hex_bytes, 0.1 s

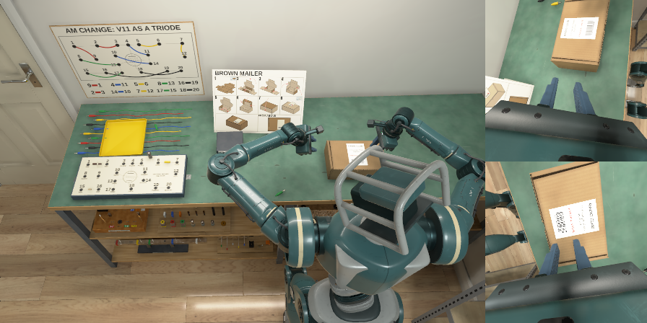R 510 1201 878, -23 97 4, 0 -4 100, 28. L 260 1178 886, 54 78 32, -1 39 -92, 31. Base. Camera 1360, -2 82 57, 100 2 0

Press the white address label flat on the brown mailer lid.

72D7E17727B28AC7DBBED800800800800800800B7B800800800
